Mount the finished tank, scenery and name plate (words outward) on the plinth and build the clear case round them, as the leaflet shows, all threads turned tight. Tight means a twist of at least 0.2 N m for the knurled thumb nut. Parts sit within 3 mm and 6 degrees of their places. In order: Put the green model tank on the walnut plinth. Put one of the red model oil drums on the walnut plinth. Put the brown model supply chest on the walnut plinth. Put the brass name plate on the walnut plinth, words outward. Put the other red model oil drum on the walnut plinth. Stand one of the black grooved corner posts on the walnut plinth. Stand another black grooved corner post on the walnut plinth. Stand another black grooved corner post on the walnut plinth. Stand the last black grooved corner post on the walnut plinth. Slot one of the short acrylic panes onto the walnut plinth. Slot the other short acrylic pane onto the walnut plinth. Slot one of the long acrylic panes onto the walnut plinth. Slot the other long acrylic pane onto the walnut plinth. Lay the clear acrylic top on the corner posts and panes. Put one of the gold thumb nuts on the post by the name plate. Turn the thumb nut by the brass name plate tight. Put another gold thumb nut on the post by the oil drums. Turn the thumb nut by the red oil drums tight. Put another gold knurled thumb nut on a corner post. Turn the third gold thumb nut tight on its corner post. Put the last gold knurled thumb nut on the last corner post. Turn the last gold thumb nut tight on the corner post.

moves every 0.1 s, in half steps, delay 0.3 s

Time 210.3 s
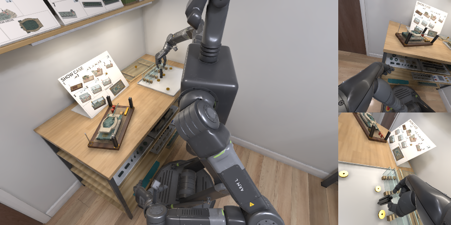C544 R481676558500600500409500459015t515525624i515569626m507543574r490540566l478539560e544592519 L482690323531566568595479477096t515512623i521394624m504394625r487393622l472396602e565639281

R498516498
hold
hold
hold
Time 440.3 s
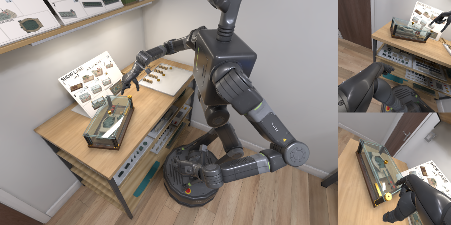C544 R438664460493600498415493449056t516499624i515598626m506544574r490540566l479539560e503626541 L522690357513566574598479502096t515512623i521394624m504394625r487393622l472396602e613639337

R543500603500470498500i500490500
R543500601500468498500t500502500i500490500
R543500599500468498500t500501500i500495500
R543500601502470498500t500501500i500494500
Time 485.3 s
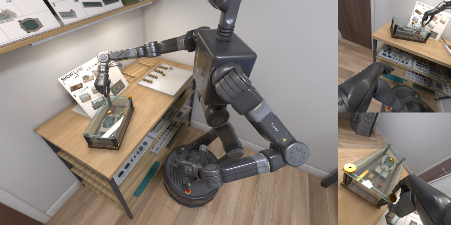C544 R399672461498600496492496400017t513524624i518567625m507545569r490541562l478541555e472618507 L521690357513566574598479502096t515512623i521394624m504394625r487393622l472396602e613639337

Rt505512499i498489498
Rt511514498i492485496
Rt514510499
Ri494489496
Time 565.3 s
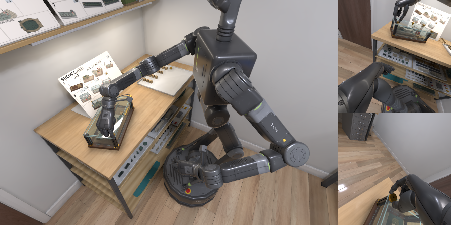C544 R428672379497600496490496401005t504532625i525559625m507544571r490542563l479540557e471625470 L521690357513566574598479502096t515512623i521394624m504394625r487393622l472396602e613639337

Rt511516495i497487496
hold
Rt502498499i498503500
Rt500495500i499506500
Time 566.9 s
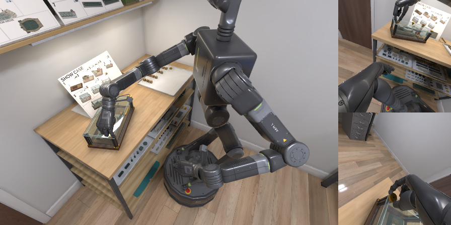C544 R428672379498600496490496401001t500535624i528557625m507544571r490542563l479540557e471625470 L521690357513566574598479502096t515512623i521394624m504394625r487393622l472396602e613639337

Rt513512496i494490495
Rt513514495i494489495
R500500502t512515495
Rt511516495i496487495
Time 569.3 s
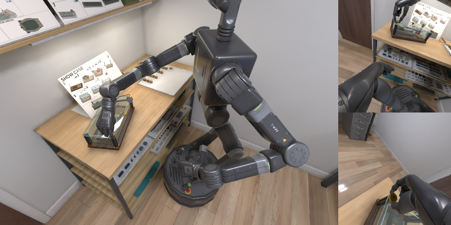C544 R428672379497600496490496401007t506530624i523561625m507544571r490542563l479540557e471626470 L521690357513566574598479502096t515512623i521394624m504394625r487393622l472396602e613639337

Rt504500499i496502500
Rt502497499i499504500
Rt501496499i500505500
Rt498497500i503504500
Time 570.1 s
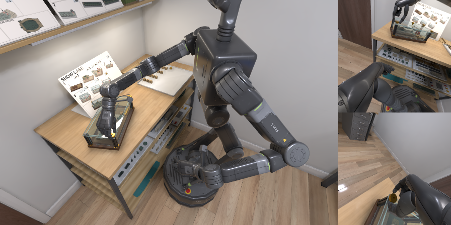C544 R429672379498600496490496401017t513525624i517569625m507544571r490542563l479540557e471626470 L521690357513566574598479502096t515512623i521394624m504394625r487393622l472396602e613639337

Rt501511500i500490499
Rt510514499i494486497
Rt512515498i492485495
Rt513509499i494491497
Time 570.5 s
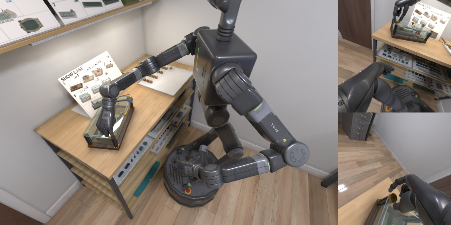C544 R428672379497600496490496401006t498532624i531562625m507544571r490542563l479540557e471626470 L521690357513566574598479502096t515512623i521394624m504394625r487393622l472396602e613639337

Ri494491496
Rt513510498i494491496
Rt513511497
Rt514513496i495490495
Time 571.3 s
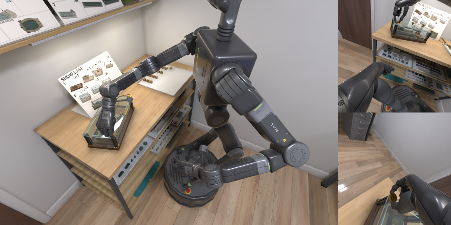C544 R428672379497600496490496401007t507530625i523561625m507544571r490542563l479540557e471626470 L521690357513566574598479502096t515512623i521394624m504394625r487393622l472396602e613639337

Rt503499500i497503500
Rt501496499i500506500
Rt499496499
Rt495498500i506503500
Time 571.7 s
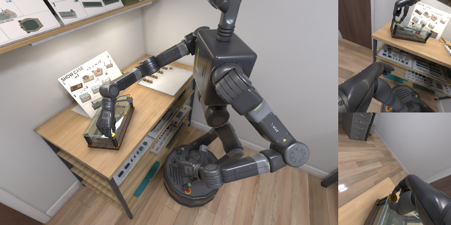C544 R428672379497600496490496401010t514529625i515564625m507544571r490542563l479540557e471626470 L521690357513566574598479502096t515512623i521394624m504394625r487393622l472396602e613639337

Rt488502500i511498500
Rt485506500i514494500
Rt489508500i511492500
Rt497510500i503491499
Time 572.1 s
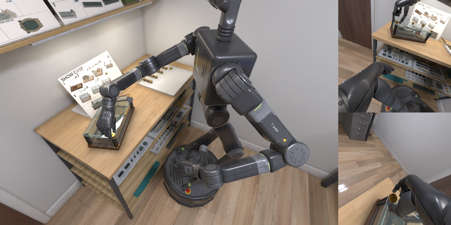C544 R429672379497600496490496401017t511525624i519569625m507544571r490542563l479540557e471626470 L521690357513566574598479502096t515512623i521394624m504394625r487393622l472396602e613639337

Rt507513499i496488497
Rt511515498i492485496
Rt513510499i494490497
Rt513509499
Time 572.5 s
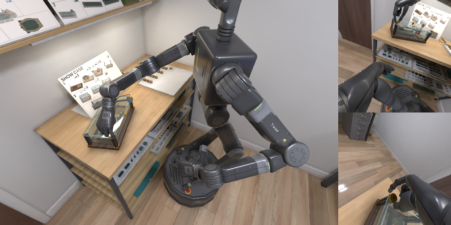C544 R428672379497600496490496401004t499533624i530560625m507544571r490542563l479540557e471626470 L521690357513566574598479502096t515512623i521394624m504394625r487393622l472396602e613639337

Rt513509498i494491496
Rt513511497
Rt513512496i494491495
Rt513514495i494490495
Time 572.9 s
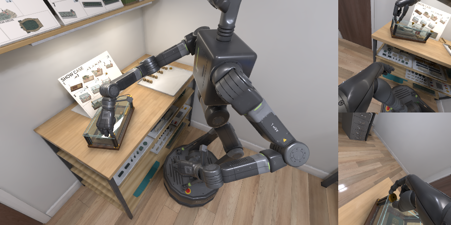C544 R428672379497600496490496401004t503532625i526558625m507544571r490542563l479540557e471625470 L521690357513566574598479502096t515512623i521394624m504394625r487393622l472396602e613639337

Rt513515495
Ri496487496
Rt510516495
Rt503500500i497502500
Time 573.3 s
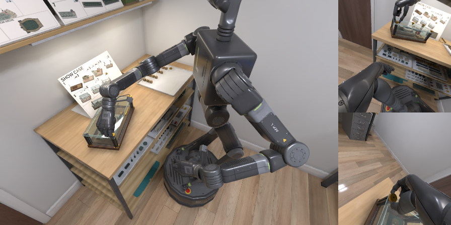C544 R428672379498600496490496401009t508529624i520562625m507544571r490542563l479540557e471626470 L521690357513566574598479502096t515512623i521394624m504394625r487393622l472396602e613639337

Rt501497500i498504500
Rt500496500i499505500
Rt497497500i503504500
Rt491500500i509500500
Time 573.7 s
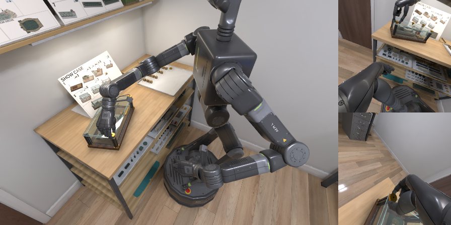C544 R428672379498600496490496401012t514528625i516565626m507544571r490542563l479540557e471626470 L521690357513566574598479502096t515512623i521394624m504394625r487393622l472396602e613639337

Rt486505500i514496500
Rt486508499i513493499
Rt493509499i507492499
Rt503511499i499489498
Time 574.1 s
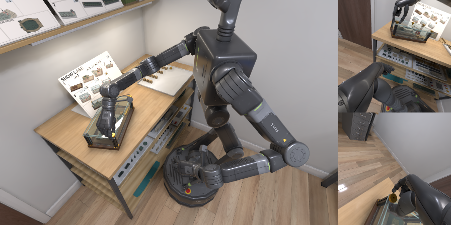C544 R429672379497600496490496401016t508525625i521569626m507544571r490542563l479540557e471626470 L521690357513566574598479502096t515512623i521394624m504394625r487393622l472396602e613639337

Rt510514499i493486497
Rt512515498i492486496
Rt513509499i494491497
hold
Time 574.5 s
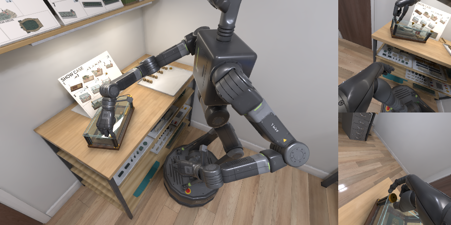C544 R428672379497600496490496401002t500534624i529558624m507544571r490542563l479540557e471626470 L521690357513566574598479502096t515512623i521394624m504394625r487393622l472396602e613639337

Rt514509498i495491496
Rt513511497i494491496
Rt514513496i494490495
Rt513514495i494489495
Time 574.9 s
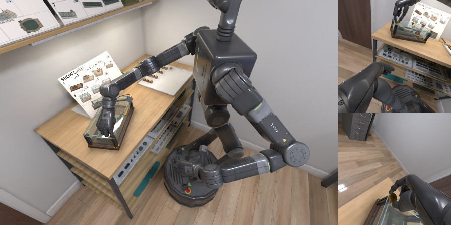C544 R428672379497600496490496401004t502532625i526558625m507544571r490542563l479540557e471625470 L521690357513566574598479502096t515512623i521394624m504394625r487393622l472396602e613639337

Rt512515495i495488495
hold
Rt509517495
Rt502498499i499503500
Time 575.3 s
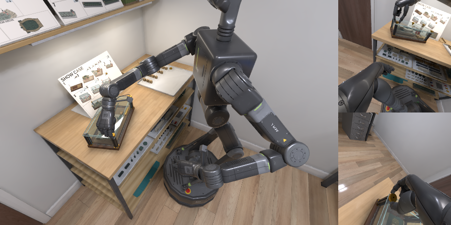C544 R428672379497600496490496401009t510529624i520563625m507544571r490542563l479540557e471626470 L521690357513566574598479502096t515512623i521394624m504394625r487393622l472396602e613639337

Rt500495499i499506500
Rt498496500i501505500
Rt493498500i507502500
Rt487503500i512497500
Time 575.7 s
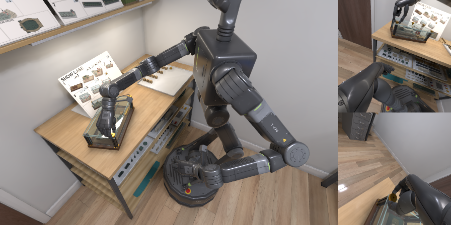C544 R428672379498600496490496401012t515528624i515565625m507544571r490542563l479540557e471626470 L521690357513566574598479502096t515512623i521394624m504394625r487393622l472396602e613639337

Rt485507500i514493500
Rt490509500i509492500
Rt499510500i501491499
Rt508513499i494487497
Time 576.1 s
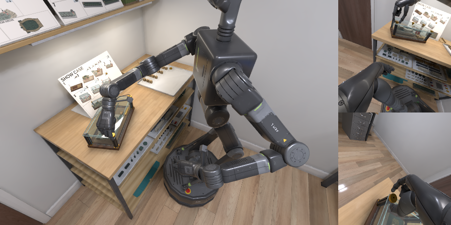C544 R429672379497600496490496401015t505526624i525567625m507544571r490542563l479540557e471626470 L521690357513566574598479502096t515512623i521394624m504394625r487393622l472396602e613639337

Rt512515498i492486495
Rt514510499i495491497
hold
Rt513509498i495491496
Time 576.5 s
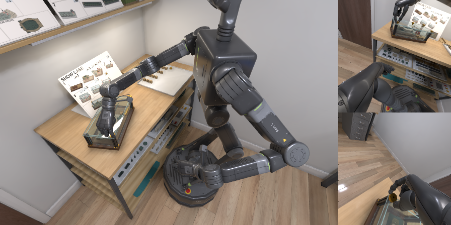C544 R428672379497600496490496401001t500535624i528557625m507544571r490542563l479540557e471626470 L521690357513566574598479502096t515512623i521394624m504394625r487393622l472396602e613639337

Rt513510497i494490496
Rt513512496i494490495
Rt513513495i494489495
Rt513515495i495488495
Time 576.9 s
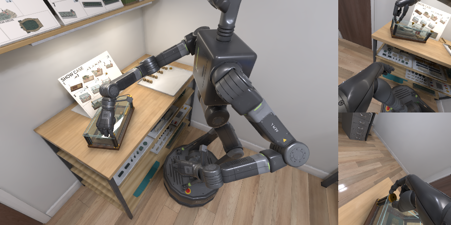C544 R428672379497600496490496401005t504532625i525560625m507544571r490542563l479540557e471625470 L521690357513566574598479502096t515512623i521394624m504394625r487393622l472396602e613639337

Ri496487495
Rt510516495
Rt503499500i498502500
Rt501496499i499505500
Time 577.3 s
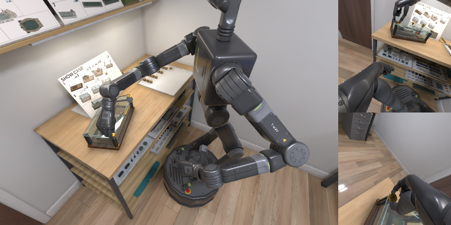C544 R428672379498600496490496401010t511529624i518563625m507544571r490542563l479540557e471626470 L521690357513566574598479502096t515512623i521394624m504394625r487393622l472396602e613639337

Rt500496499i500505500
Rt496498500i504503500
Rt489501500i510499500
R498500502t485505500i514495500
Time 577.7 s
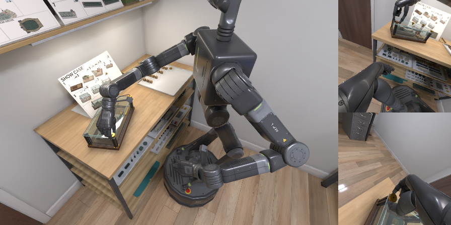C544 R428672379498600496490496401014t514526624i515567625m507544571r490542563l479540557e471626470 L521690357513566574598479502096t515512623i521394624m504394625r487393622l472396602e613639337

Rt487508500i512493500
Rt495509500i505492499
Rt505512500i497488498
Rt511515498i492485496
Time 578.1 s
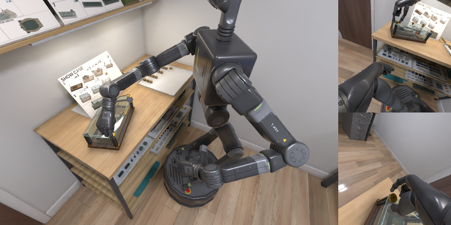C544 R428672379497600496490496401011t500529624i530565625m507544571r490542563l479540557e471626470 L521690357513566574598479502096t515512623i521394624m504394625r487393622l472396602e613639337

Rt514510499i493489497
hold
Rt513509498i495491496
Rt513511497i495491495
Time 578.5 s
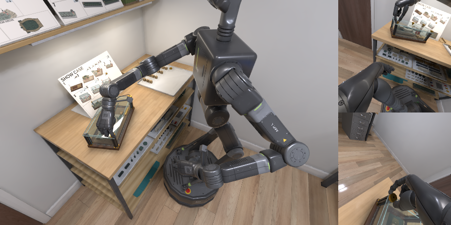C544 R428672379497600496490496401001t500535624i528557625m507544571r490542563l479540557e471626470 L521690357513566574598479502096t515512623i521394624m504394625r487393622l472396602e613639337

Rt513512496i494491495
Rt513513496
Rt513514496i494489496
Rt512515495
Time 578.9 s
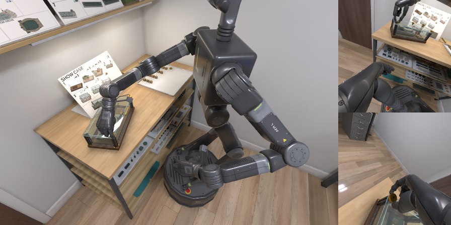C544 R428672379497600496490496401006t504531624i525560625m507544571r490542563l479540557e471626470 L521690357513566574598479502096t515512623i521394624m504394625r487393622l472396602e613639337

Rt511516495i497487496
Rt504500499i497502500
Rt502497500i498504500
Rt501496500i499505500
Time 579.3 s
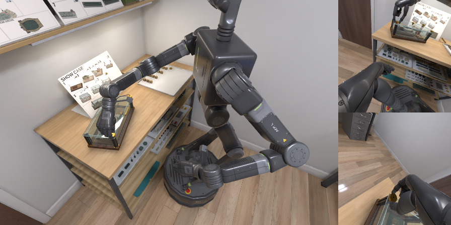C544 R428672379498600496490496401010t512529624i517563625m507544571r490542563l479540557e471626470 L521690357513566574598479502096t515512623i521394624m504394625r487393622l472396602e613639337

Rt498497500i502504500
Rt492500500i508501500
Rt486504500i513496500
Rt486508500i514493500
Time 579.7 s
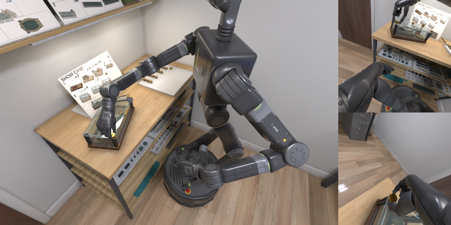C544 R428672379498600496490496401016t514525624i515568625m507544571r490542563l479540557e471626470 L521690357513566574598479502096t515512623i521394624m504394625r487393622l472396602e613639337

Rt492508499i508492499
Rt501511499i500490498
Rt509514499i493487497
Rt512515498i492486496
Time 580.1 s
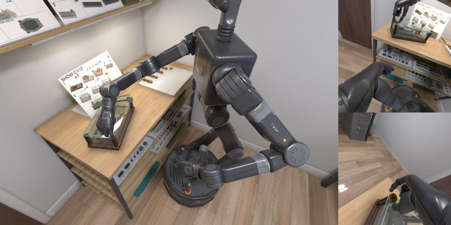C544 R428672379497600496490496401010t499529625i530564626m507544571r490542563l479540557e471626470 L521690357513566574598479502096t515512623i521394624m504394625r487393622l472396602e613639337

Rt513510499i495491497
Ri495491496
Rt514510498i495491496
Rt514511497i494491496
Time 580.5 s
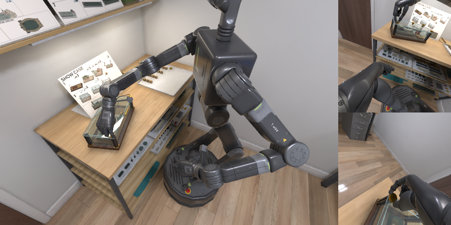C544 R428672379498600496490496401001t500535624i527557625m507544571r490542563l479540557e471626470 L521690357513566574598479502096t515512623i521394624m504394625r487393622l472396602e613639337

Rt514512496i494490496
Rt513514495i494489495
Rt512515495i495488495
Rt511516495
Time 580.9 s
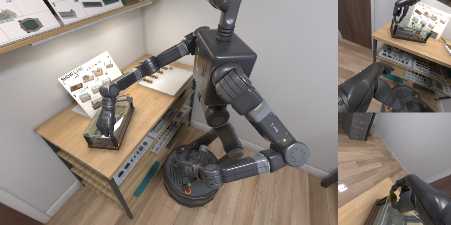C544 R428672379497600496490496401007t506530625i523561625m507544571r490542563l479540557e471626470 L521690357513566574598479502096t515512623i521394624m504394625r487393622l472396602e613639337

hold
Rt503499499i498503500
Rt501496499i498506500
Rt500496500i500505500
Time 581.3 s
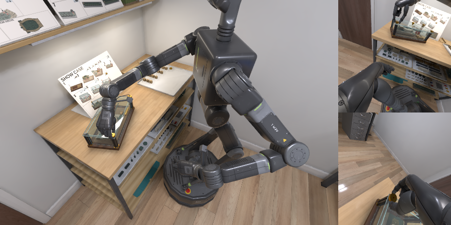C544 R428672379497600496490496401010t513529625i517564625m507544571r490542563l479540557e471626470 L521690357513566574598479502096t515512623i521394624m504394625r487393622l472396602e613639337

Rt494498500i505503500
Rt488502500i511498500
Rt485506500i514494500
Rt489508500i511492500
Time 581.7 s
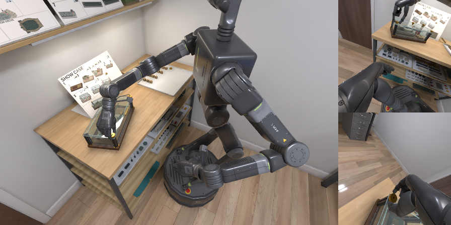C544 R429672379498600496490496401017t514525624i516569625m507544571r490542563l479540557e471626470 L521690357513566574598479502096t515512623i521394624m504394625r487393622l472396602e613639337

Rt497510500i503491499
Rt507513499i496488497
Rt512515498i493485496
Rt513510499i494490497
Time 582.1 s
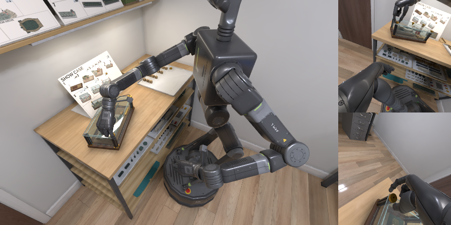C544 R428672379498600496490496401008t498531624i531563626m507544571r490542563l479540557e471626470 L521690357513566574598479502096t515512623i521394624m504394625r487393622l472396602e613639337

Rt513509499
Rt513509498i494491496
Rt513511497i494491496
Rt513512496i494491495
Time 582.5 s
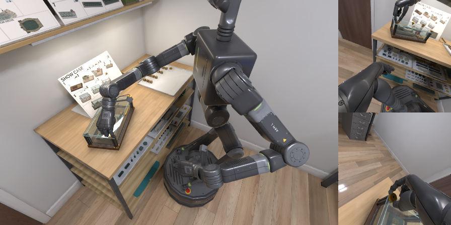C544 R428672379498600496490496401002t502534624i528558625m507544571r490542563l479540557e471626470 L521690357513566574598479502096t515512623i521394624m504394625r487393622l472396602e613639337

Rt513513496i494490495
Rt513515495i495489495
Ri496487496
Rt510516495i498487496
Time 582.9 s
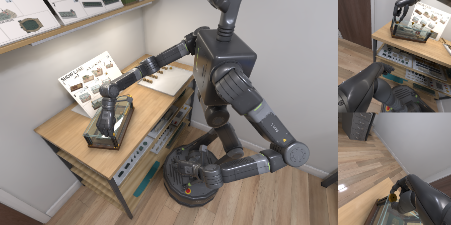C544 R428672379497600496490496401008t506530624i523561625m507544571r490542563l479540557e471626470 L521690357513566574598479502096t515512623i521394624m504394625r487393622l472396602e613639337

Rt503500499i497502500
Rt501497500i499504500
Rt501496500i500505500
Rt497497500i503504500
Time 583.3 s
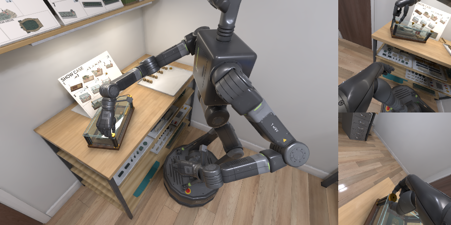C544 R428672379497600496490496401010t514529624i516564626m507544571r490542563l479540557e471626470 L521690357513566574598479502096t515512623i521394624m504394625r487393622l472396602e613639337

Rt491500500i509500500
Rt485505500i513495500
Rt486508500i513493500
Rt493509499i506492499
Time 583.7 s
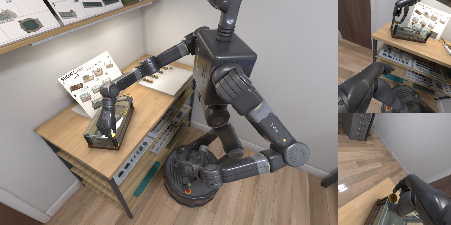C544 R429672379498600496490496401017t513525624i517569626m507544571r490542563l479540557e471626470 L521690357513566574598479502096t515512623i521394624m504394625r487393622l472396602e613639337

Rt504511499i499489498
Rt510514498i493486496
Rt512514498i493486496
Rt513509499i495491497
